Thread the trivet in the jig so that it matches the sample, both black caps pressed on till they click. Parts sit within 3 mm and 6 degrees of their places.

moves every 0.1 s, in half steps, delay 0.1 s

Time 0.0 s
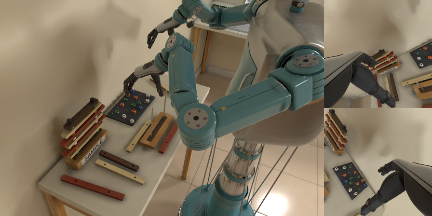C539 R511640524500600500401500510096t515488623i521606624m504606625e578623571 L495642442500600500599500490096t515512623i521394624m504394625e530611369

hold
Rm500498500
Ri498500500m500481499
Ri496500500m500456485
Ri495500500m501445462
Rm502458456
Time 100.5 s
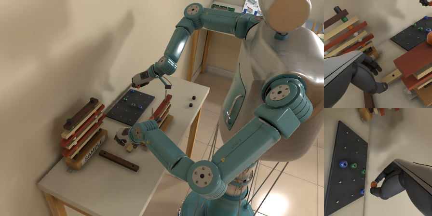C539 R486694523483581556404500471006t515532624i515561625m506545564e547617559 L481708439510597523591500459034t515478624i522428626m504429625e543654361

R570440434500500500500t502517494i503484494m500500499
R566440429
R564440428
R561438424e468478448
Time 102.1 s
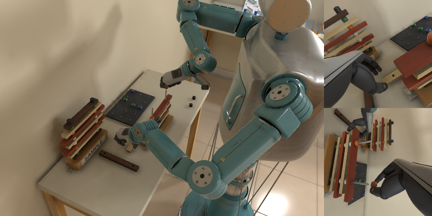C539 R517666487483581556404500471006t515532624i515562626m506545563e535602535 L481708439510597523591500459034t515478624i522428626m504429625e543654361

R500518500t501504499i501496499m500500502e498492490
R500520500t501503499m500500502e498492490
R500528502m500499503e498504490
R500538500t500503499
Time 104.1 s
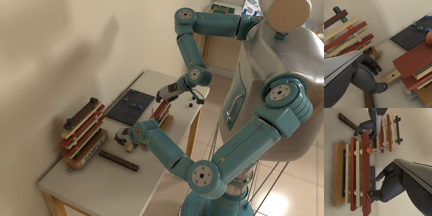C539 R515680479491587549402500481018t515524624i515571626m506543573e533612528 L481708440510597522591500459034t515478624i522428626m504429625e543654361

R460498506472522497500m500500502e509502537
R459502510473524499500e510504539
R458504515471524499500e513508542
R457508519471522499500
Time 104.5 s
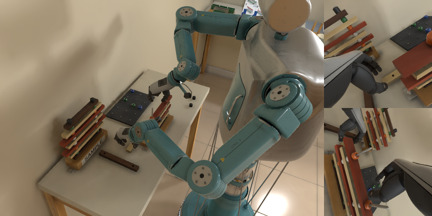C539 R507680480499595531400500497018t515524624i515571626m506543574e534613535 L481708440510597522591500459034t515478624i522428626m504429625e543654361

R455512526471522501500
R455516532472524503500
R457520540472524505500
R457526548472524505500
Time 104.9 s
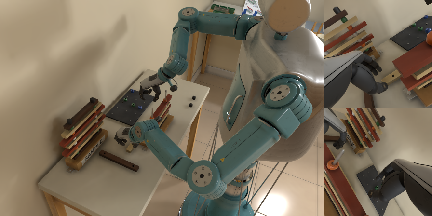C539 R497683485502599511401501514018t515524624i515571626m506543574e538617545 L481708440510597522591500459034t515478624i522428626m504429625e543654361

R456530555473524507500
R457534559473524507500e535524549
R460536562473526509500e534522543
R463538563474526511500
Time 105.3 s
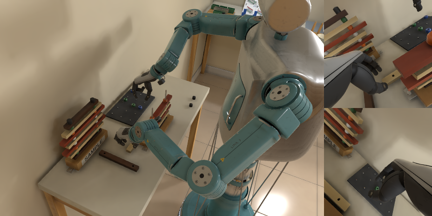C539 R488690496498600491405501532018t515524624i515571626m506543574e545622555 L481708440510597522591500459034t515478624i522428626m504429625e543654361

R465542563476526510500
R465542563476526512500
R467542564479526514500
R469542564479526514500
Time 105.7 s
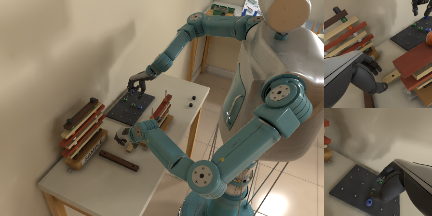C539 R480698509487596475413501549018t515524624i515571626m506543574e552628562 L481708440510597522591500459034t515478624i522428626m504429625e543654361

R468542562479526514500e526528512
R470542561481526515500e520528507
R476536552485522514500
R482526536488516511500
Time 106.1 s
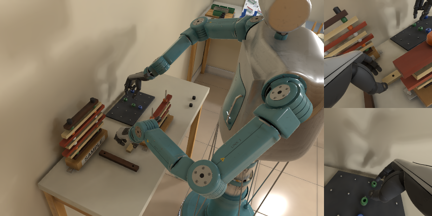C539 R474707521472590466423500564018t515524624i515571626m506543574e558634565 L481708440510597522591500459034t515478624i522428626m504429625e543654361

R488512519493510506500
hold
hold
R500500500
hold
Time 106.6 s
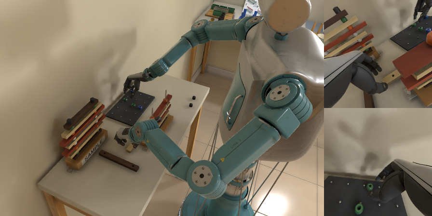C539 R472709525466587464427500569018t515524624i515571626m506543574e559638565 L481708440510597522591500459034t515478624i522428626m504429625e543654361

hold
L502500500
L502500500501500498500
hold
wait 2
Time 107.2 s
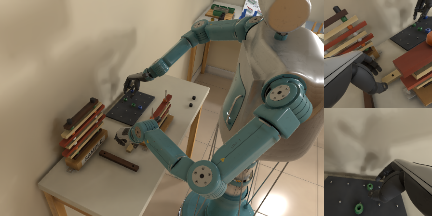C539 R472709525466587464427500569018t515524624i515571626m506543574e559638565 L481708440511597522591499459034t515478624i522428626m504429625e543654361

L500500498
L500500498499500502500
hold
hold
hold
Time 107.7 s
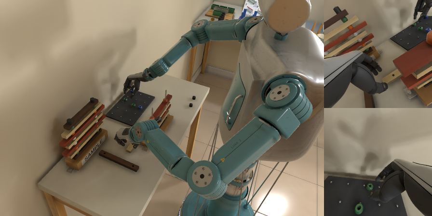C539 R472709525466587464427500569018t515524624i515571626m506543574e559638565 L481708439510597522591500459034t515478624i522428626m504429625e543654361

L500510506
L501520512
L502532514
L501536510502498500500t500498500i500503500m500502500
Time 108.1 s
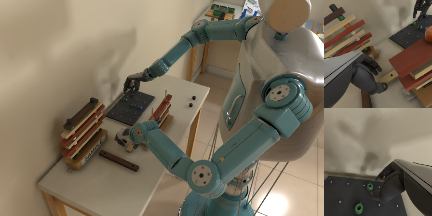C539 R472709525466587464427500569018t515524624i515571626m506543574e559638565 L481711441510597522591500459034t515478624i522428626m504429625e543655363

L500530506t500492500i500506500m500508500
L498520500500500500500t500490500m500505500
L500512500t500496500i500506500m500505500
Lt500497500i500505500m500504500
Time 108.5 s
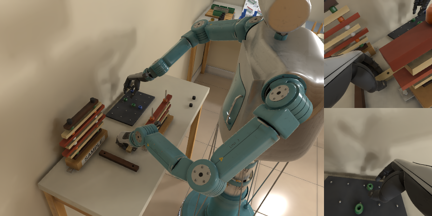C539 R472709525466587464427500569018t515524624i515571626m506543574e559638565 L481717442510597522591500459020t515470624i522434626m504435625e544658365

Lt500498499i499503499m500501500
Lt501489497i499506498m500502499
Lt502481494i499510496m500504498
Lt502481494i500511496m500506498
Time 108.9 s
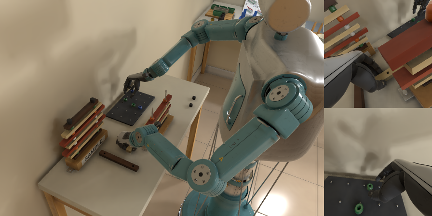C539 R472709525466587464427500569018t515524624i515571626m506543574e559638565 L481717442510597522591500459018t515469624i521437625m504436625e544658365

Lt502481494i500513496m500507498
Lt501488497i500509498m500505499
L491498496500504500500
L481498490500508500500
L470498487500510500500t501487496i499508497
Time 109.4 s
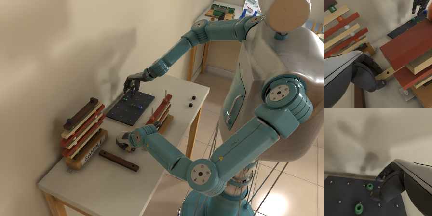C539 R472709525466587464427500569018t515524624i515571626m506543574e559638565 L480717441510597522591500458017t515469624i522437625m504436625e543657365

L465498486500512500500
L464498487500514500500
L465500484500514500500t501490497i500506498m500503498
L469502485500514500500t500497499i500502499m500501499
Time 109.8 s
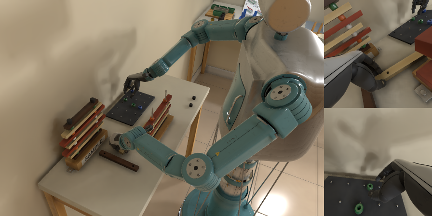C539 R472709525466587464427500569018t515524624i515571626m506543574e559638565 L472717438513597521586500448017t515469624i521437625m504436625e538653368

L475502490500510500500t500501500i500499500m500499500
Lt500501500
L495502497500502500500t500502500i500498500m500498500
Lt500502500i500498500m500497500
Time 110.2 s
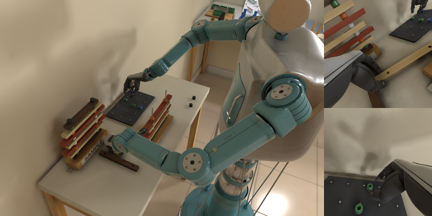C539 R472709525466587464427500569018t515524624i515571626m506543574e559638565 L469717437514597520583500444020t515471624i521435625m504436625e537652370

L500498500t500506500i500495500m500493500
L500486500i500495500m500492501
L500472502i500496500
L504466507m500499500
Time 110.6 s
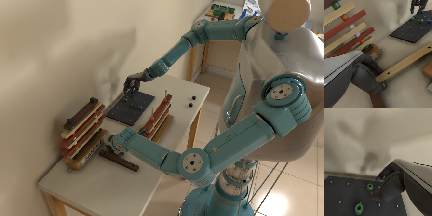C539 R472709525466587464427500569018t515524624i515571626m506543574e559638565 L469715437514597520583500444032t515476624i521430625m504428625e536652370

L510470516i500499500
L520482530e497494497
L529494542e499500504
L541496555
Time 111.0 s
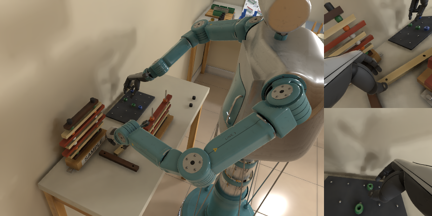C539 R472709525466587464427500569018t515524624i515571626m506543574e559638565 L472710441514597520583500444033t515477624i521429625m504428625e536650368

L548492564
L541492554
L527494534
L513498517
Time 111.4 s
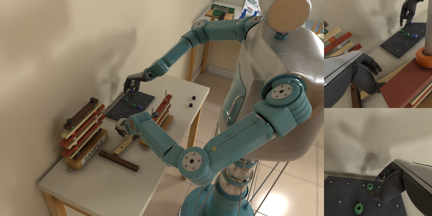C539 R472709525466587464427500569018t515524624i515571626m506543574e559637565 L480709452514597520583500444033t515477624i521429625m504428625e536652371

hold
L500500502
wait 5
L499508504500496500500
L497520511500494502500
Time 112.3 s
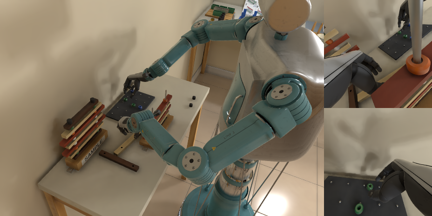C539 R472709525466587464427500569018t515524624i515571626m506543574e559637565 L481708454514597520583500444033t515477624i521429625m504428625e537653372

L497530513
L499536511500496500500t500498500i500502500m500502500
L500530506t500496500i500507500m500508500
L501522504t500496500i500509500m500510500
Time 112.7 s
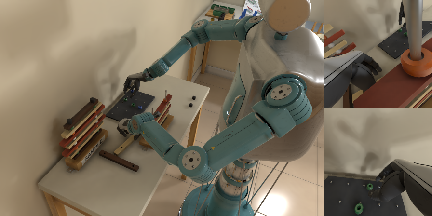C539 R472709525466587464427500569018t515524624i515571626m506543574e559637565 L481714456513597521585500447033t515477624i521429625m504429625e537655375

L500512500t500496500i500504500m500505500
Lt500501500i500502500
Lt501494499i500503499m500501499
Lt501487497i499508498m500504499
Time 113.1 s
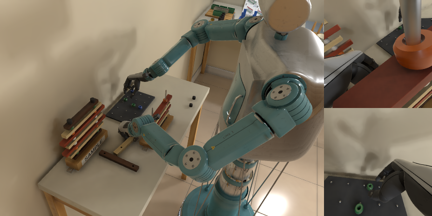C539 R472709525466587464427500569018t515524624i515571626m506543574e559637565 L481717457512597521585500447022t515473624i521436625m504437625e538656376

Lt502482495i499510497m500505498
Li499510497m500506498
Lt501484495i500511496m500507498
L500498500i500512496
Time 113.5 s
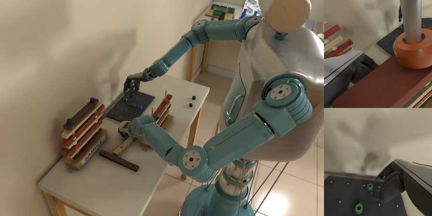C539 R472709525466587464427500569018t515524624i515571626m506543574e559637565 L481717456512597521585500447017t515470624i521438625m504437625e538656376

L500484500t501483495
L500466500
L500440502
L505420503t501482494e484470479
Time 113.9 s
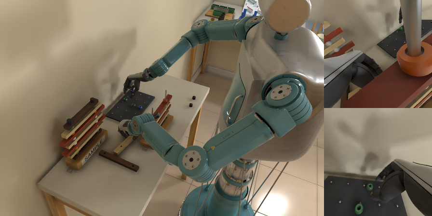C539 R472709525466587464427500569018t515524624i515571626m506543574e559637565 L481714456512597521585500448017t515470624i521439625m504438625e538656375

L510404506e480464480
L519400512e481466484
L529402524e483470496
L538406534500498500500
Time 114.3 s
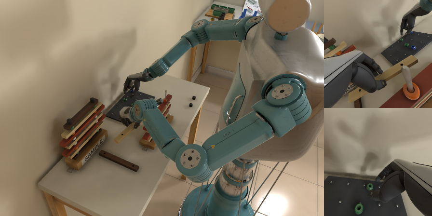C539 R472709525466587464427500569018t515524624i515571626m506543574e559637565 L483695458512597521585501448017t515470624i521439625m504438625e534649371

L542410543500496500500
L544418549500494500500
L553424546500492498500
L566430539500488498500
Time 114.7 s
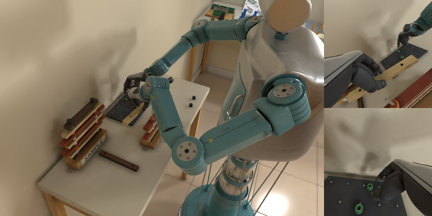C539 R472709525466587464427500569018t515524624i515571626m506543574e559637565 L491676466511597521587501450017t515470624i521439625m504438625e530644375

L575444526500488500500
L572462516500490500500e491494521
L552488509500492500500e497500513
L528504505
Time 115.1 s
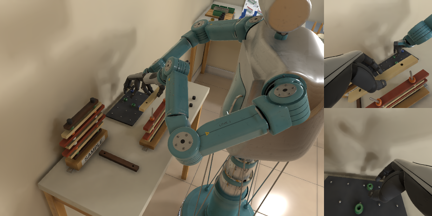C539 R472709525466587464427500569018t515524624i515571626m506543574e559637565 L506664472510597522590501457016t515470624i521439625m504438625e528642381

L513508501i499512496m500507497
L504504499500500498500
L500502500
hold
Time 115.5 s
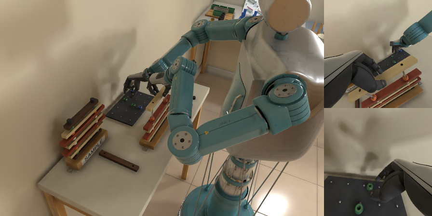C539 R472709525466587464427500569018t515524624i515571626m506543574e559637565 L510665472509597522591501459016t515470624i521439625m504438625e528643382

hold
L500506500
L498512500500498500500
L498516500
